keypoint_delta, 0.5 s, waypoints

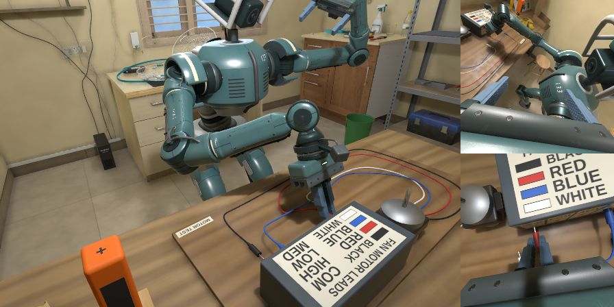R 188 399 451, 24 91 -35, -82 0 -57, 10. L 277 76 964, -68 56 -48, -70 -31 64, 110. Base. Camera 460, -2 49 87, 100 4 0

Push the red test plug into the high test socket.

R506500491492500494508500505 L500500500500500500500500500 B500500500
